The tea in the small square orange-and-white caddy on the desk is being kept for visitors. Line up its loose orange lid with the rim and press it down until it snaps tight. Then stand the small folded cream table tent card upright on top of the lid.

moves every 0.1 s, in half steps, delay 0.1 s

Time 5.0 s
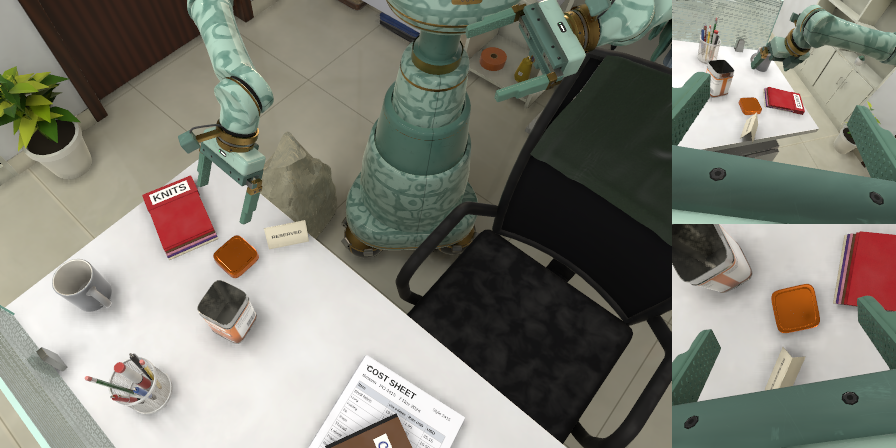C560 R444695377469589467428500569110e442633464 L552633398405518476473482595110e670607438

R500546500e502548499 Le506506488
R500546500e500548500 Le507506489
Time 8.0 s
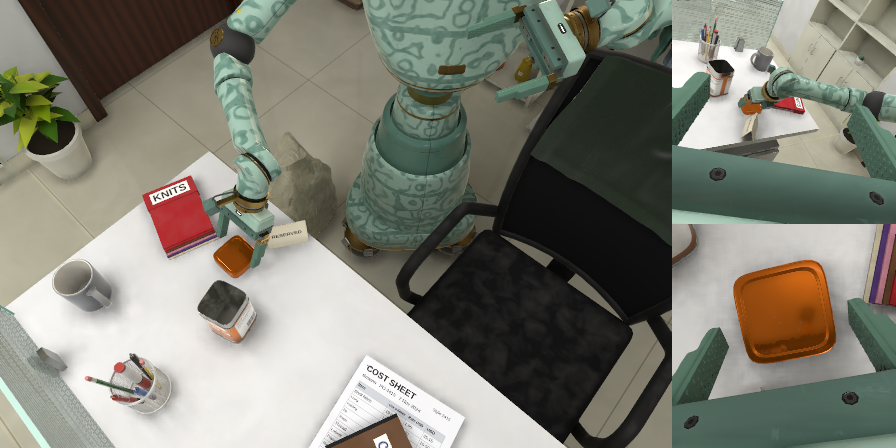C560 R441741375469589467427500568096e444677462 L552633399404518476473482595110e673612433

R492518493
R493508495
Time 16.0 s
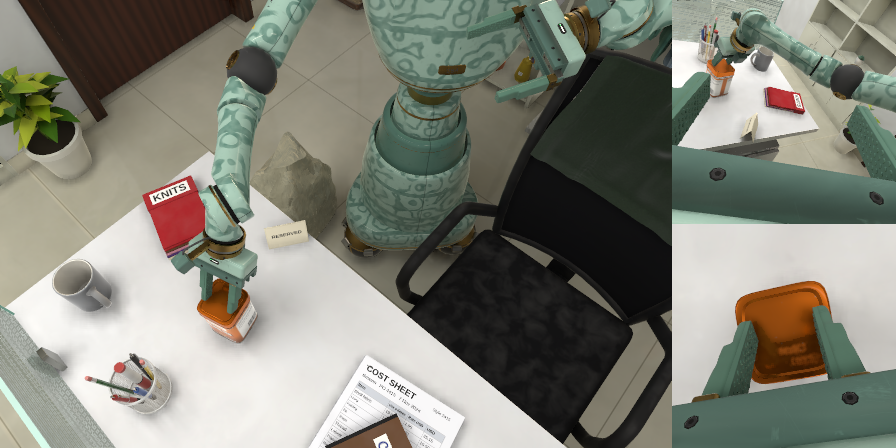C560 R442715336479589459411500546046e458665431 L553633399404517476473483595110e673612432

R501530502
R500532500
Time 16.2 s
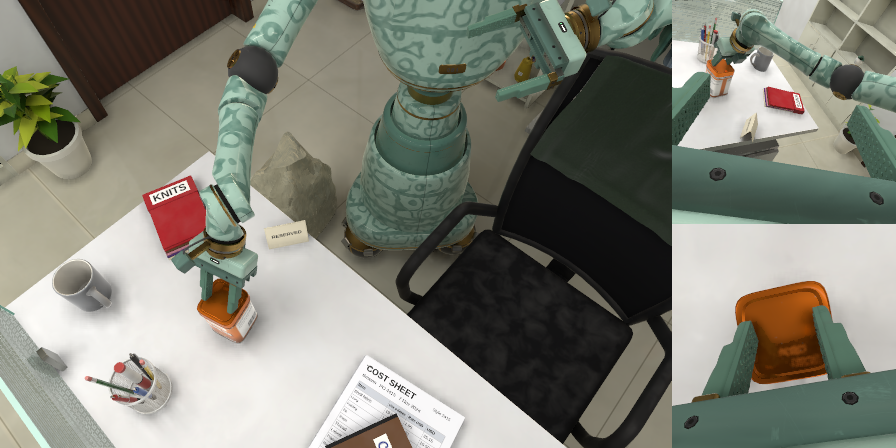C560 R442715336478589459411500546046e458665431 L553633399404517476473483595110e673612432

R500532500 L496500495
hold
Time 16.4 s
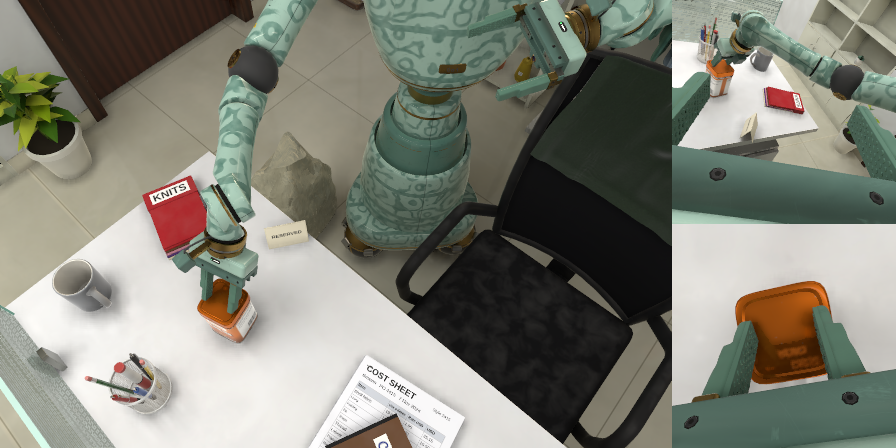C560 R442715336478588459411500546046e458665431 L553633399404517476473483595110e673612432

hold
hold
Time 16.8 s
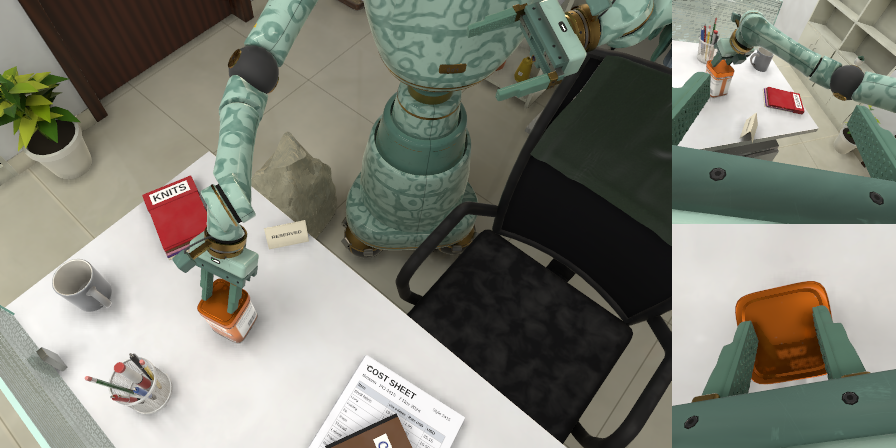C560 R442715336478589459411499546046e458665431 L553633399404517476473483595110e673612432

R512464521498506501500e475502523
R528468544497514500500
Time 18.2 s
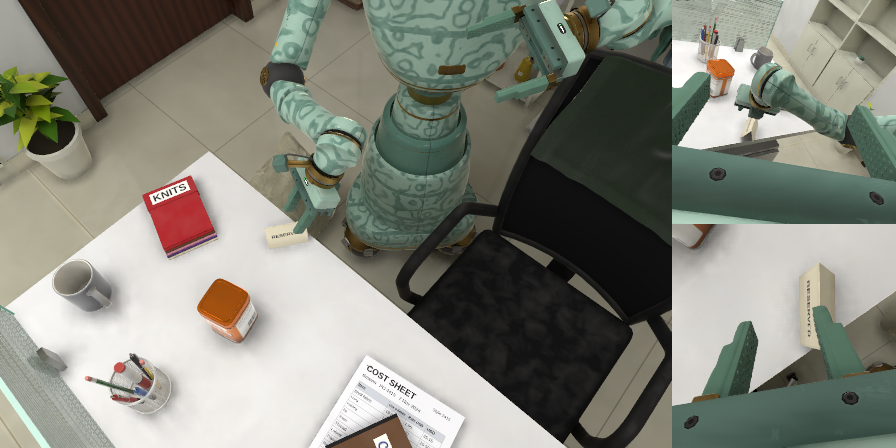C560 R477719385452586484471501596046e473694455 L552633399404518476473482595110e673612432

R517536540501522502500e565534532
R505532522501514502500e532516520
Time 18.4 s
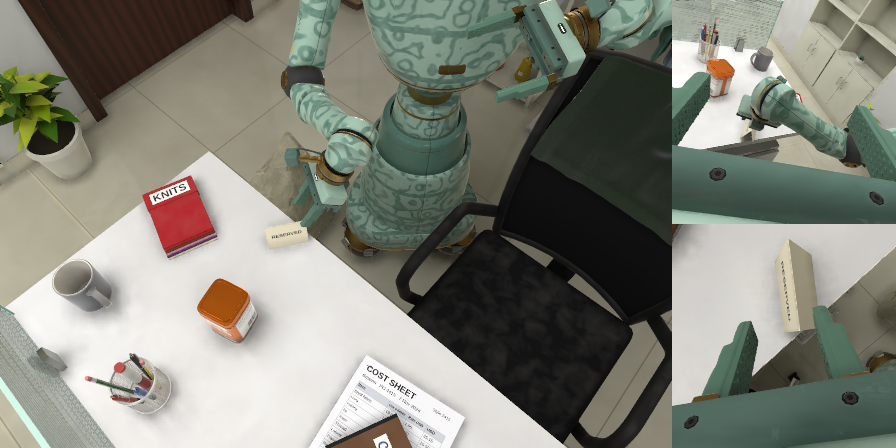C560 R478722388451586488476500597046e481698459 L553633399404517476473482595110e673612432

R499520508500508500500
hold
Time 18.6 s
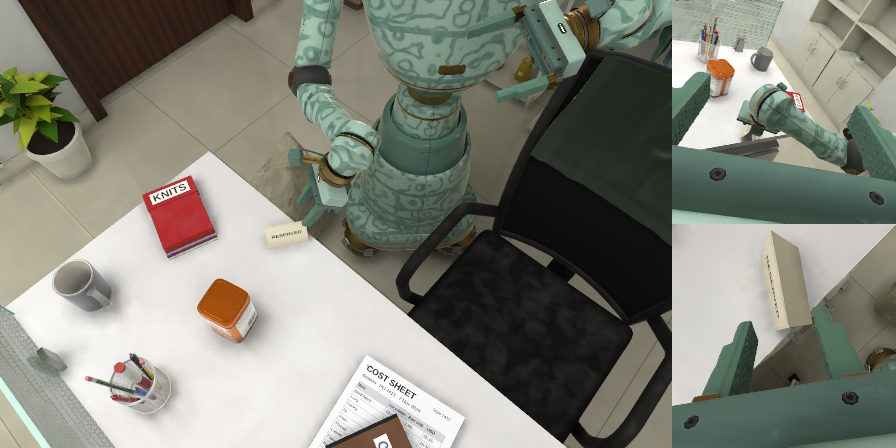C560 R478724389450586489479500598046e482699460 L552633399404518476473482595110e673612432

R498500501500500500500
R501500502
R497502500
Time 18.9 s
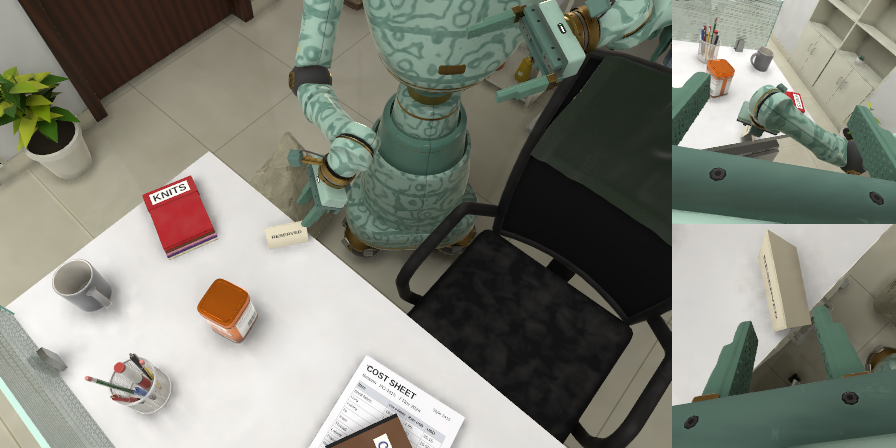C560 R478725389450586489479500598046e482699460 L552633399404518476473482595110e673612432

R479518496e483498504
R460534492500498500500e460490504
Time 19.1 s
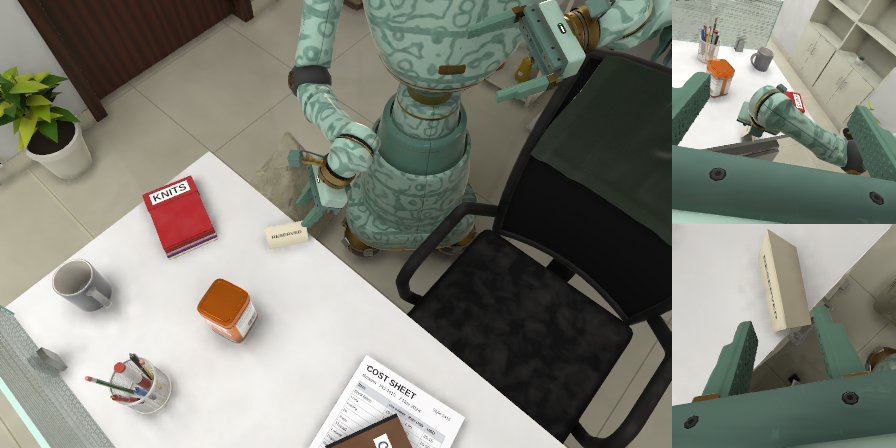C560 R477726389450586489479500598046e481699460 L553633399404517476473482595110e673612432

R451542491
R453540489500498500500
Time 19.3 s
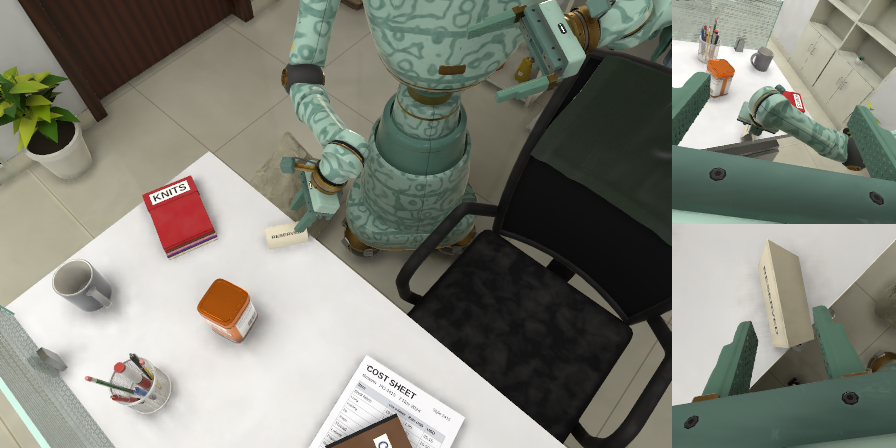C560 R472731388450586489479500598046e475697461 L552633399404518476473482595110e673612432

R465530492500498500500
R481516495
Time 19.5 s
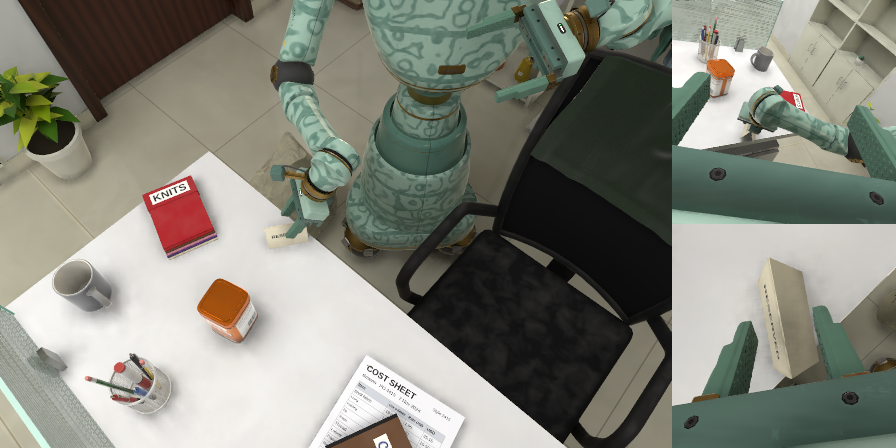C560 R467734387450586489478500598046e471695461 L552633399404518476473482595110e673612432

R492506499
R496502501
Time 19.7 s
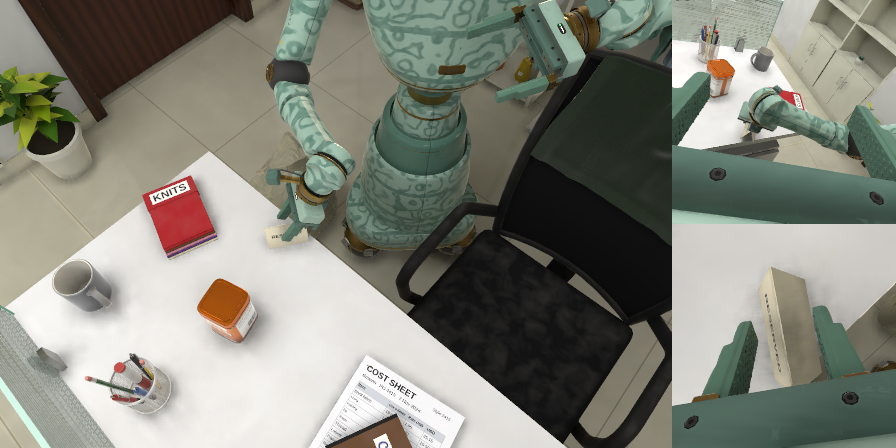C560 R466735387450586489478500598046e470695461 L552633399404518476473482595110e673612432

hold
hold
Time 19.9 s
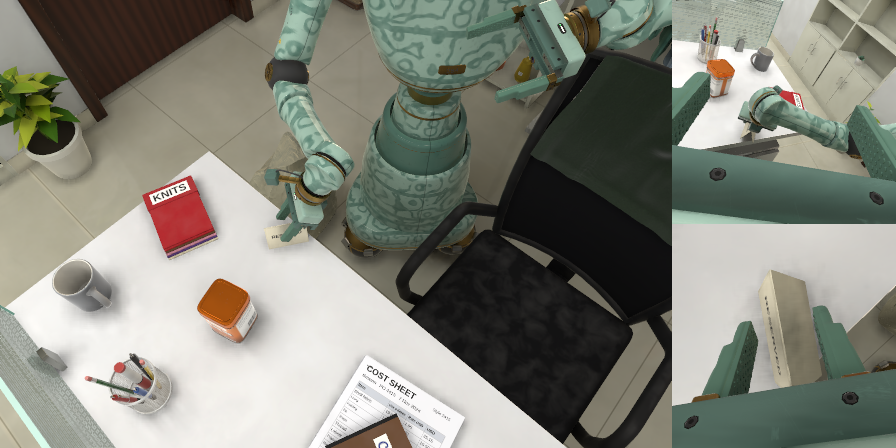C560 R466735387450586489478500598046e469695461 L552633399404518476473482595110e673612432

R500500500500500500468
hold
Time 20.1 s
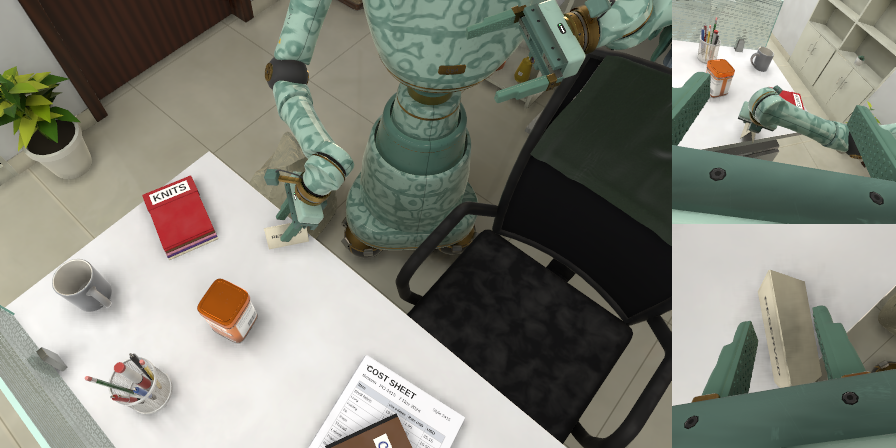C560 R466736387450586489478500598031e469695461 L552633399404518476473482595110e673612432

hold
hold
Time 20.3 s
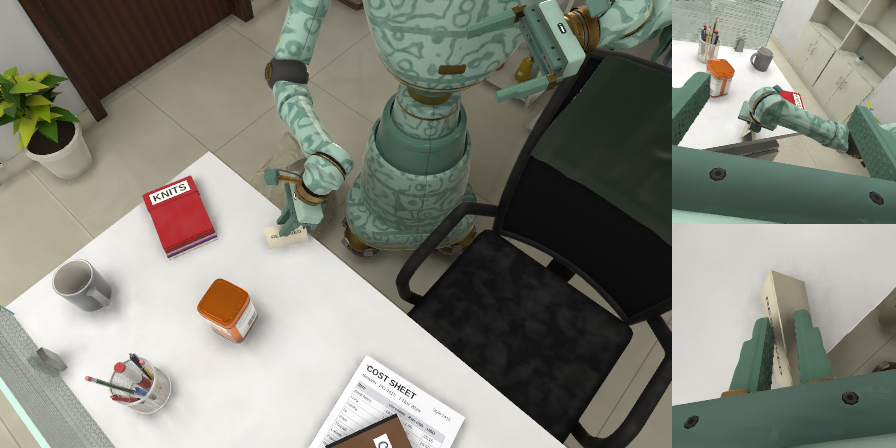C560 R466735387450586489478500598017e469695461 L552633399404517476473482595110e673612432

hold
hold
R496474498500494500496
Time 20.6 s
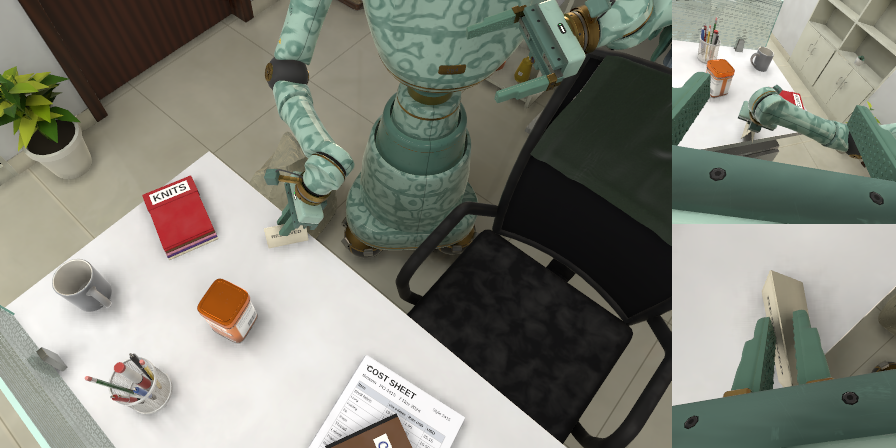C560 R466735387450586489478500598016e469695461 L552633399404517476473482595110e673612432

R489442493500486500500e485492497
R482414484500476500500e474484490
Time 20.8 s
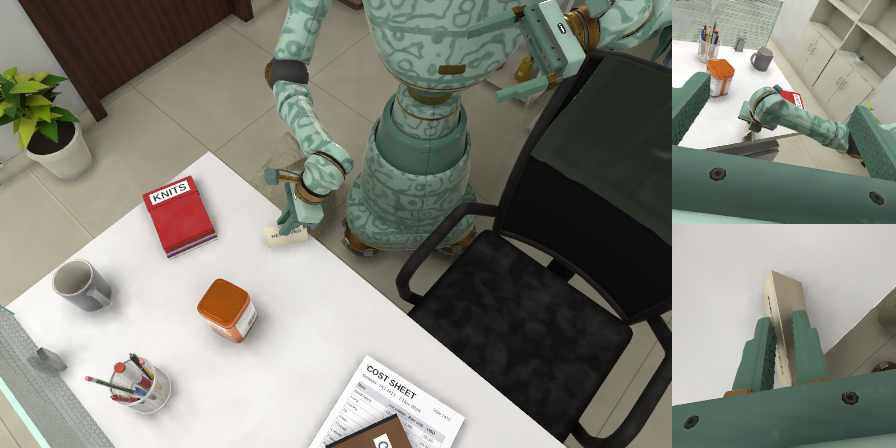C560 R465730386451586486473500596015e468694461 L552633398404518476473482595110e673612432

R474402475500468500500e467478485
R470402463500464500496e464470475
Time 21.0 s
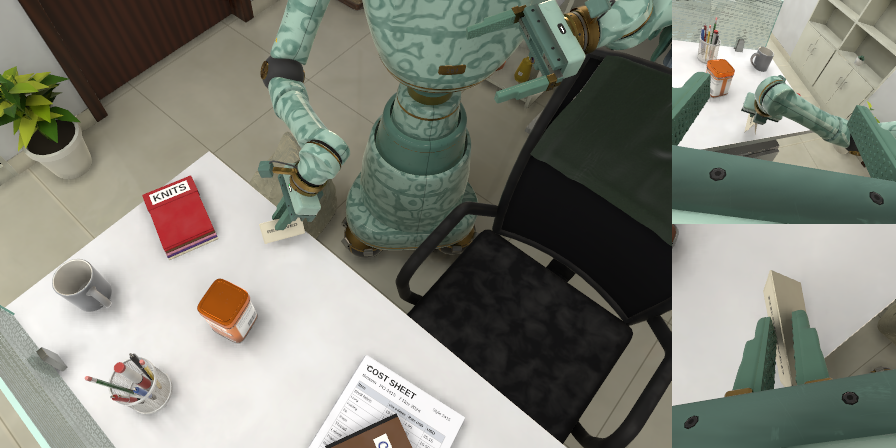C560 R463722384452586482466500594015e465692459 L552633399404517476473482595110e673612432

R467408450501462502509e458460464
R464420437501462502490e455450457
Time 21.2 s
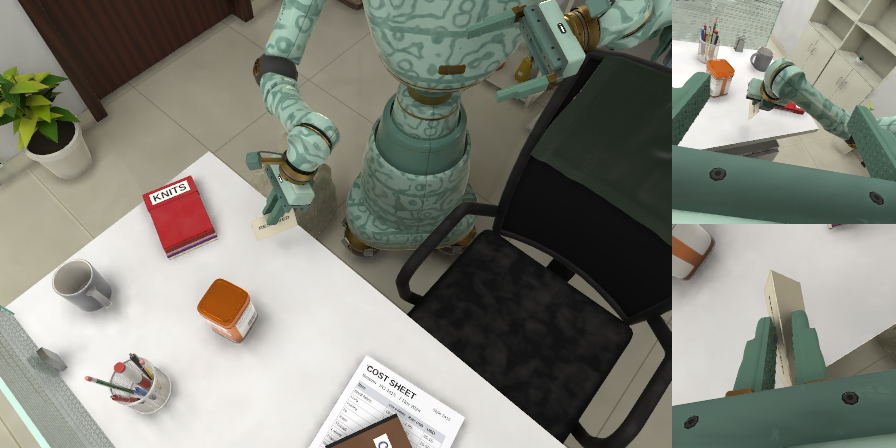C560 R460712380455586476453500588014e461688456 L552633399404517476473482595110e673612432

R462430425498464501500e456444456
R461446413497464500509
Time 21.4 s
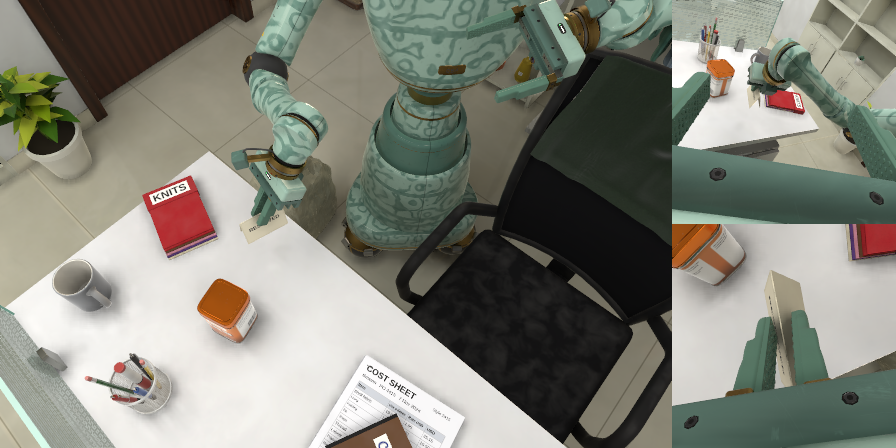C560 R456704372458586471441499581013e456682451 L552633399404517476473482595110e673612432

R461464408499464498500
R474482439500476500500
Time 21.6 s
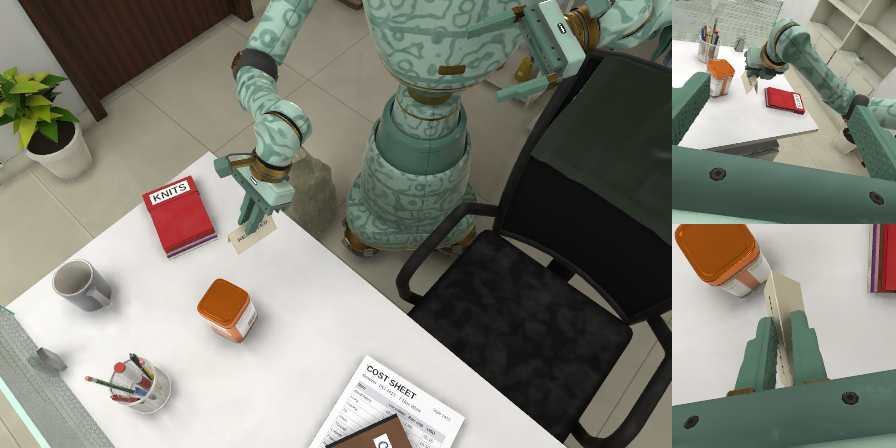C560 R451698361464586464429500571014e453676446 L552633399404518476473483595110e673612432

R490494478498490501500
hold
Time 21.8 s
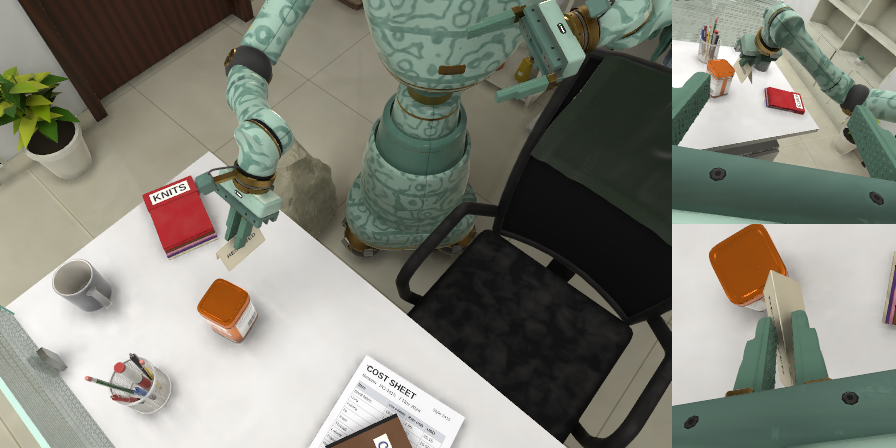C560 R450698358466586463426499568014e453675444 L552634398404518476473482595110e673612432

hold
hold
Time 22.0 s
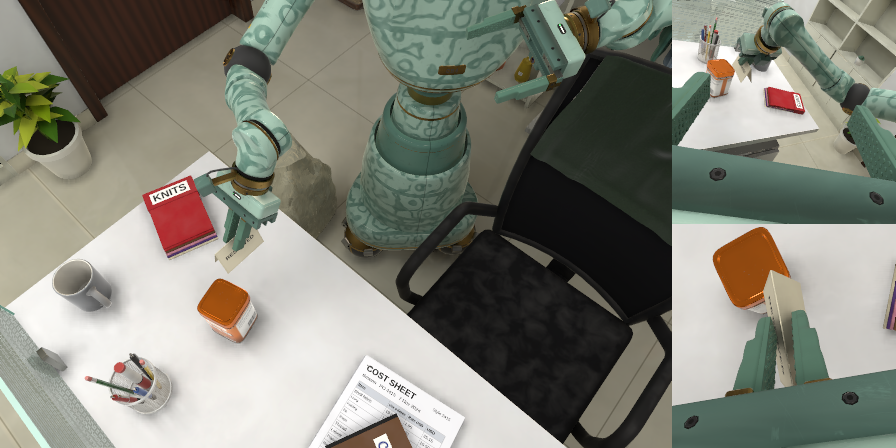C560 R450698358465586462426500567015e453675445 L552633399404518476473482595110e673612432

R492500481500494500500
R486502460500486500500
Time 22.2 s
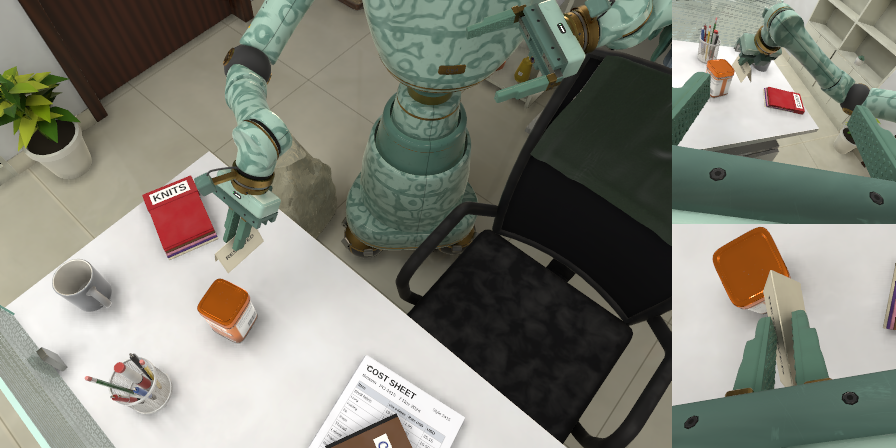C560 R450698357466586462426500567015e453674444 L552633399404518476473482595110e673612432

R481506441500478500500
R477510431500474500500
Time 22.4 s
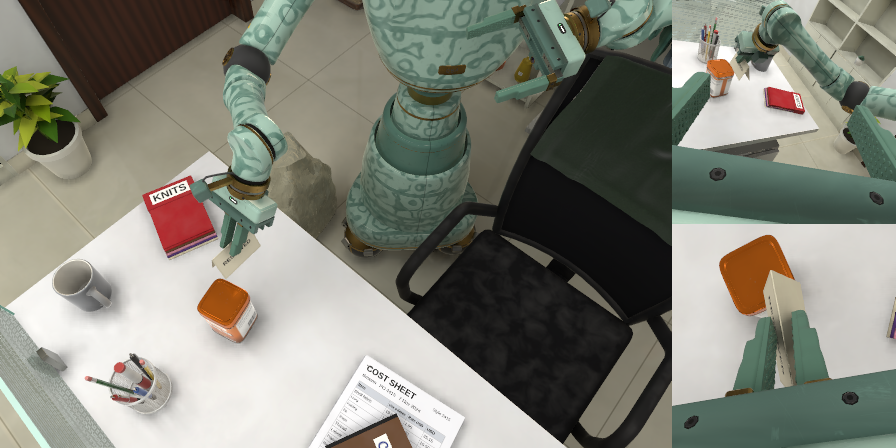C560 R448698352468586460422500562015e453672441 L552633399404518476473482595110e673612432

R477512434500476500500
R482516445497480500500
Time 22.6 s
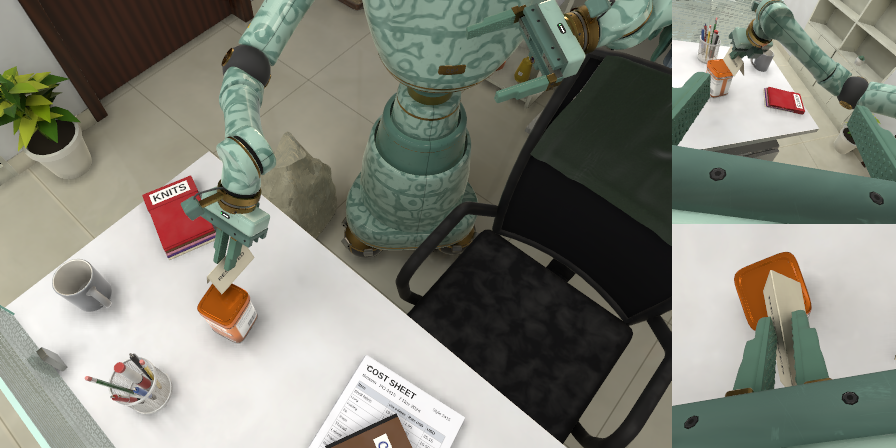C560 R445700345472586458416500555015e454669437 L552633399404518476473482595110e673612432

R488520460497484500500
R494522477498490501500
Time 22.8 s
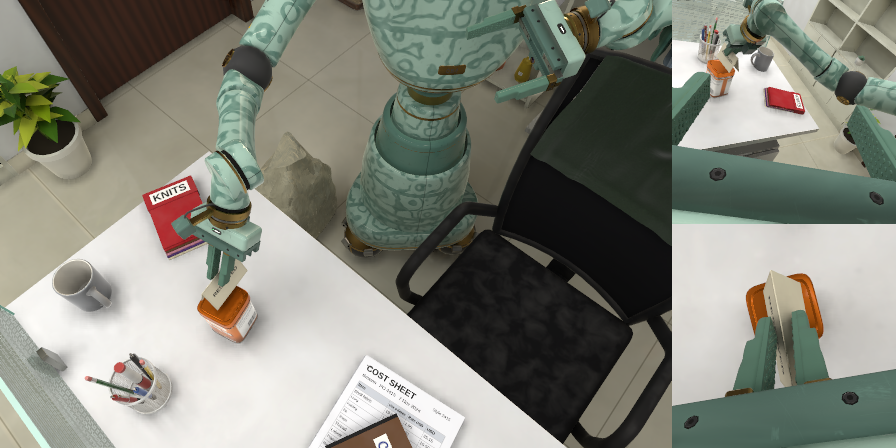C560 R443702339475586456413500549015e455667434 L552633398404518476473482595110e673612432

R497518490500494500500
R500512497
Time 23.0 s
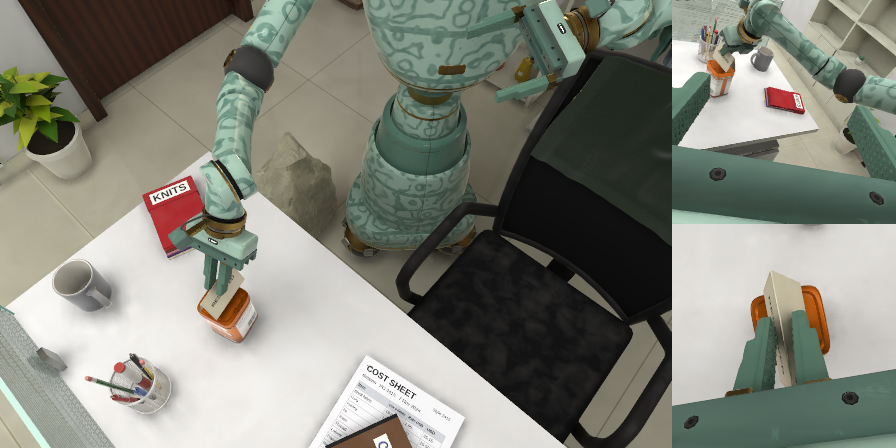C560 R443704337476586455411500546015e456667434 L552633399404518476473482595110e673612432

hold
hold
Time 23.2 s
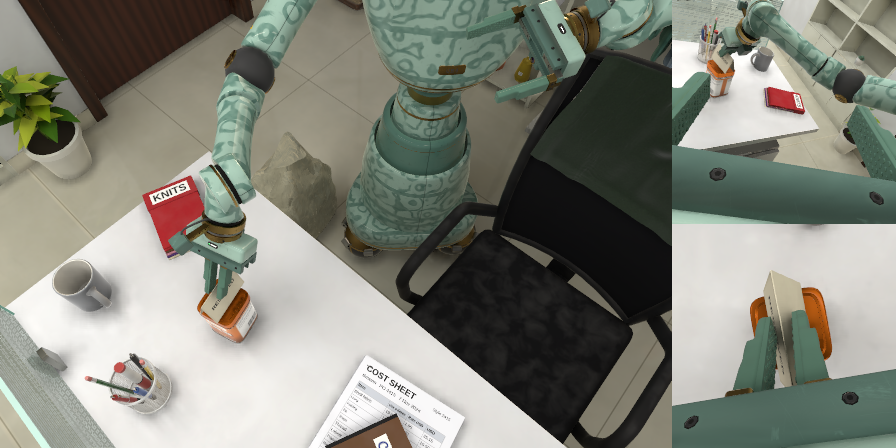C560 R443705337477586455411500546015e456667434 L552633399404518476473482595110e673612432

hold
R500502500
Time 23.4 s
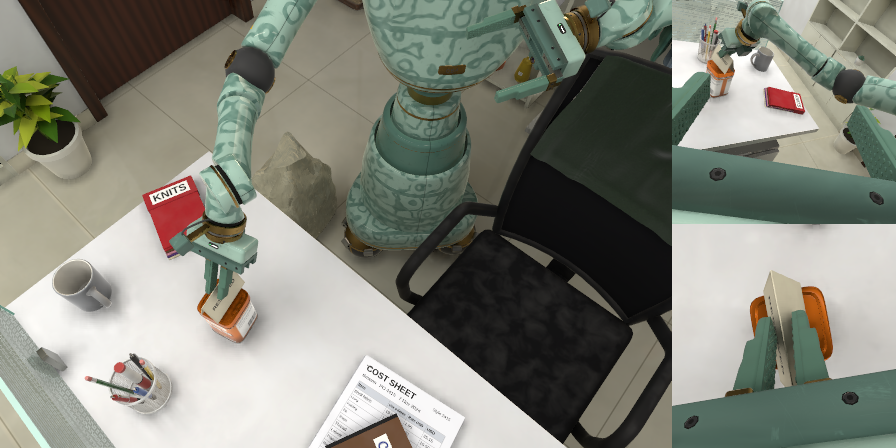C560 R443705337477586455411500546015e456667434 L552633399404518476473482595110e673612432

R500506500500500500531
hold
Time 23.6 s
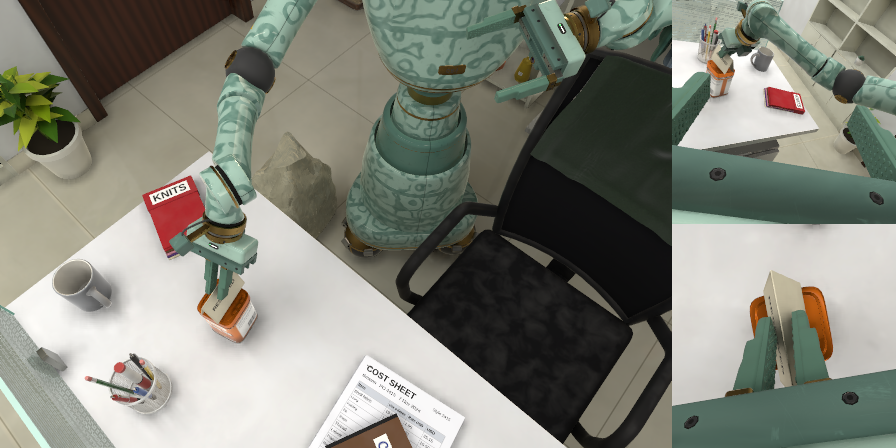C560 R443706337477586455411500546015e456667434 L552633399404518476473482595110e673612432

hold
hold
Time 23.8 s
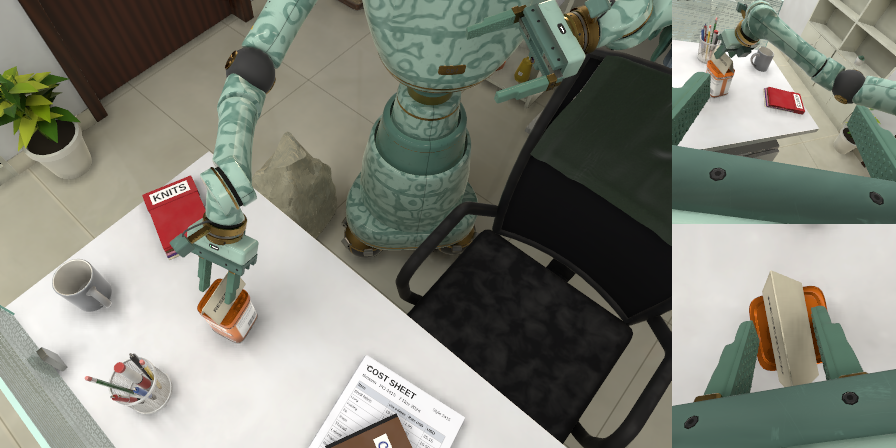C560 R443706337477586455411500546046e456667434 L552633399404518476473482595110e673612432

R500496503
R502486506
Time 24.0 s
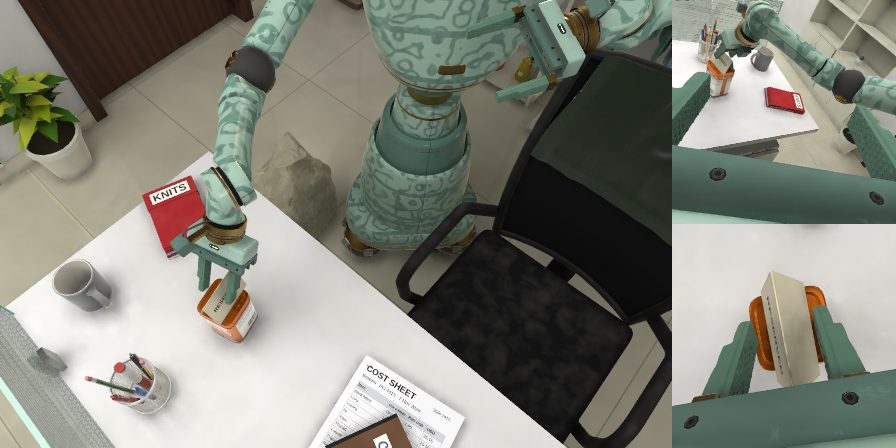C560 R443706337477586455411500546046e456667434 L552633399404518476473482595110e673612432

R504470512
R512454524
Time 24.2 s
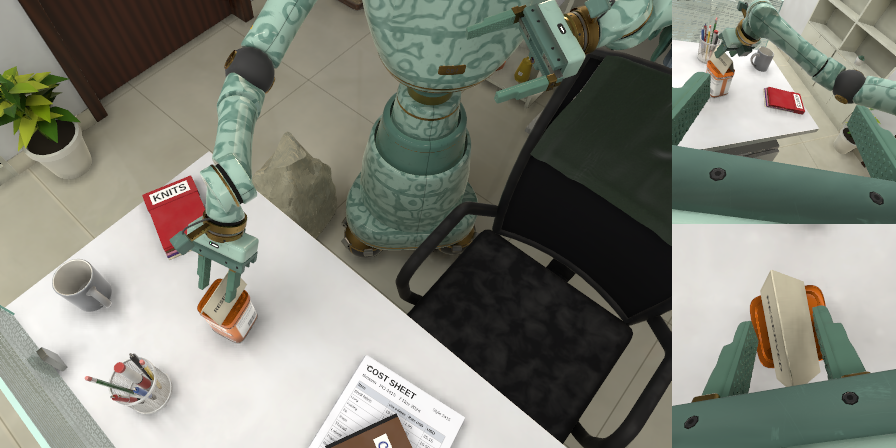C560 R443703338477586455411500546046e455667434 L552633398404518476473482595110e673612432

R519444536
R524438542
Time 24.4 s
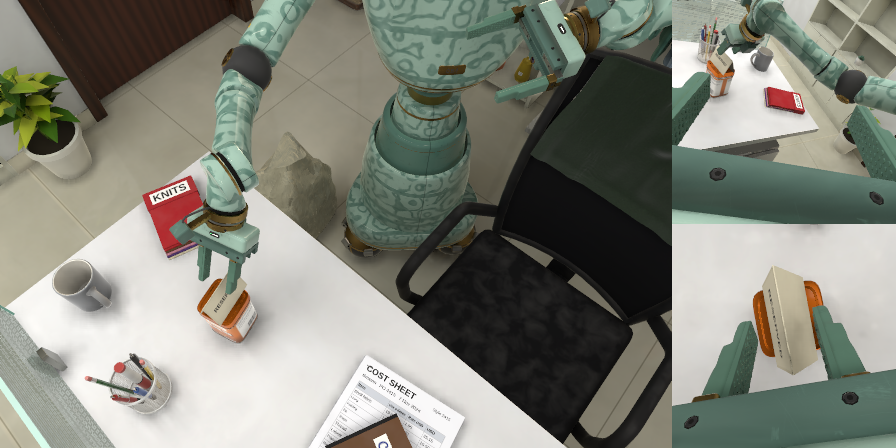C560 R445697341477586455411500546046e453668437 L552633399404518476473482595110e673612432

R522438544
R518450535
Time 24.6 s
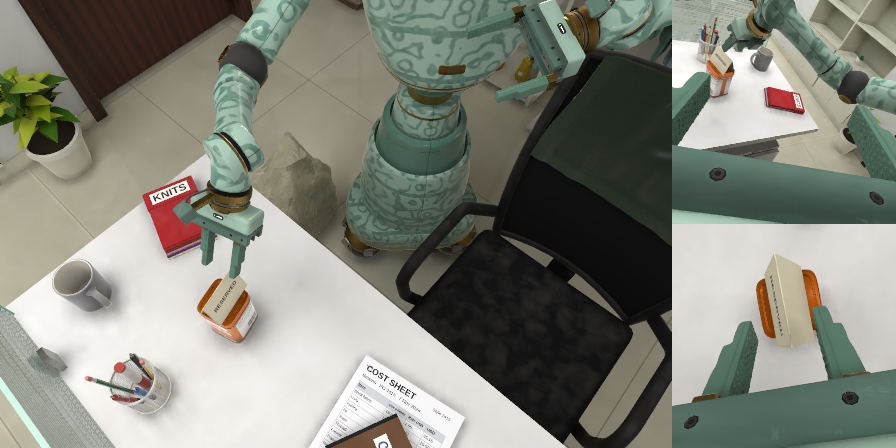C560 R448691346477586454411500546046e452668439 L552633399404517476473482595110e673612432

R512464524
R507482512
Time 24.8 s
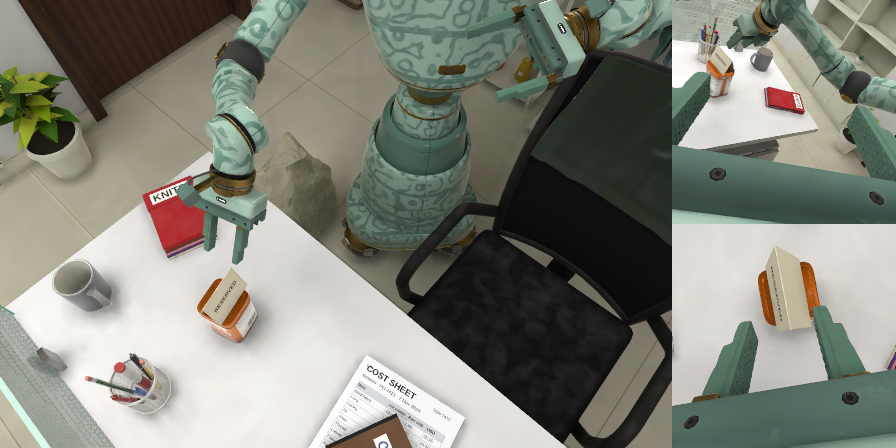C560 R449687348477586454411500546046e451667439 L552633399404517476473482595110e673612432

hold
hold
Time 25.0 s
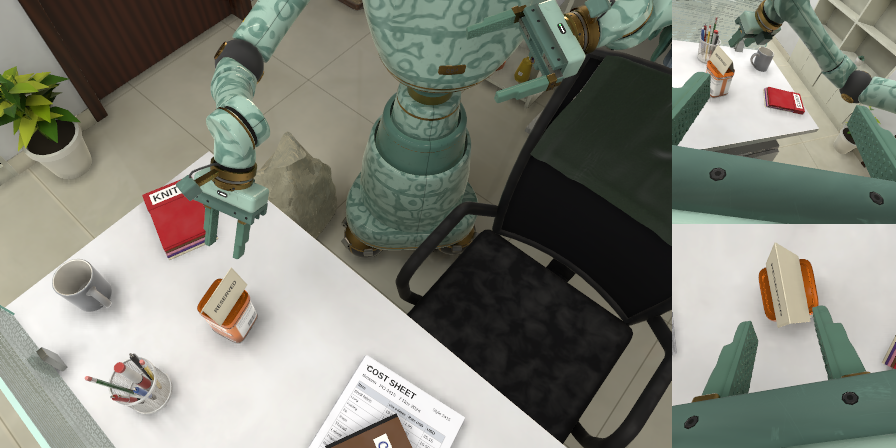C560 R449686349477586455411500546046e450667439 L552633399404518476473482595110e673612432

hold
hold
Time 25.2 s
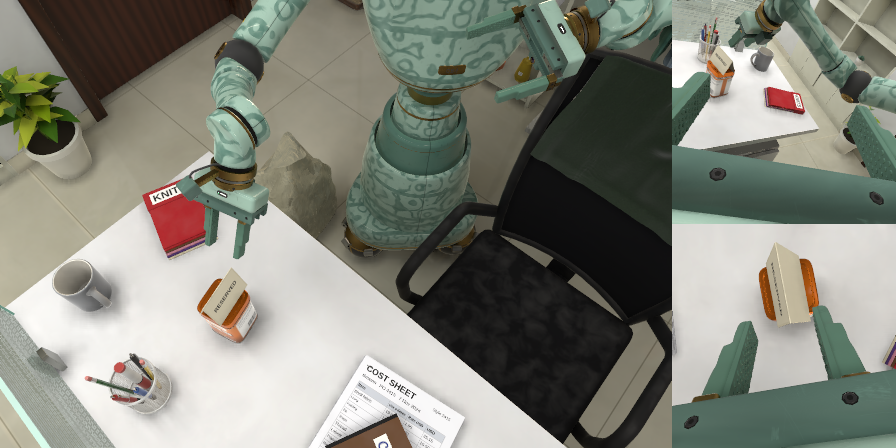C560 R449686349477586455411500546046e451667439 L552633399404518476473482595110e673612432

hold
hold
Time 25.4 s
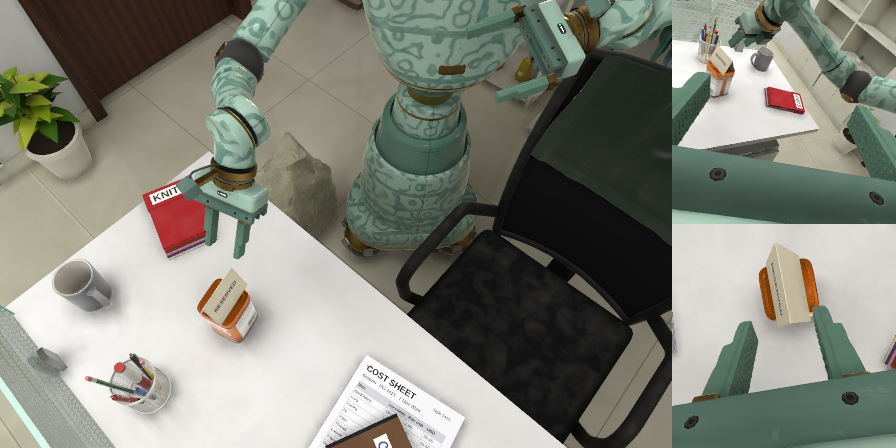C560 R449686349477586455411500546046e451667439 L552633399404518476473482595110e673612432

hold
hold
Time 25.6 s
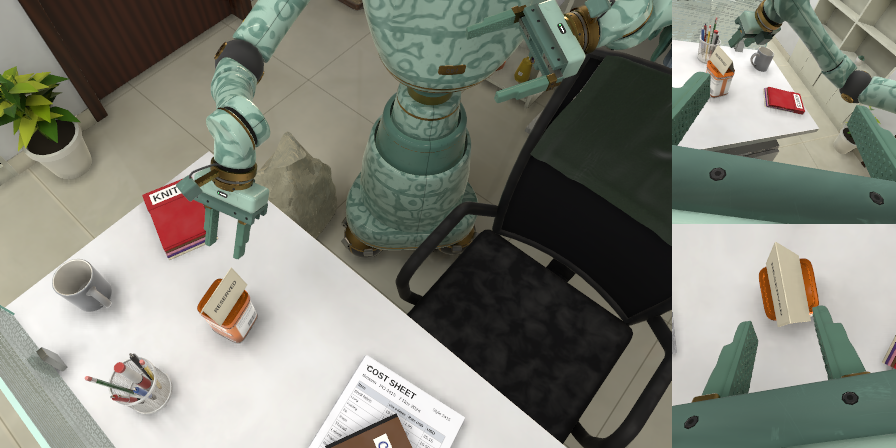C560 R449686349477586455411500546046e451667439 L552633399404518476473482595110e673612432

hold
hold
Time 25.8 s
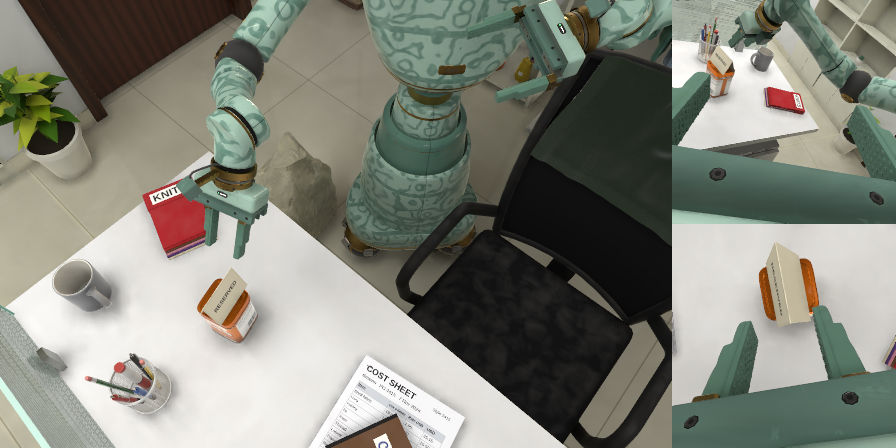C560 R449686349477586455411500546046e451667439 L552633399404518476473482595110e673612432

done
